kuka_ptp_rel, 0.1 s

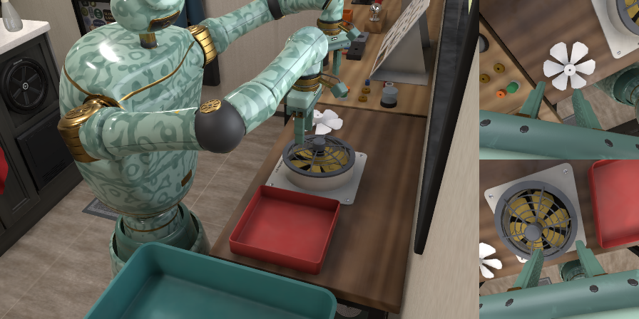R joints 116 5 -85 84 -120 121 -139, 487 32 143, 0 -1 -100, -4 -100 1, 52. L joints 120 65 -87 109 151 -131 49, 470 333 158, 1 -1 -100, -70 -72 1, 44. Torso joints 221. Base. Camera 725 -830 714, -35 73 -58, 92 39 -7

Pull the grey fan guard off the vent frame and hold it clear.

R: PTP_REL {A1 0.25, A2 -2.44, A3 -0.59, A4 -4.03, A5 0.24, A6 -0.42, A7 -1.43}
L: PTP_REL {A1 0.06, A2 0.20, A3 -0.01, A4 0.08, A5 0.05, A6 -0.10, A7 -0.06}
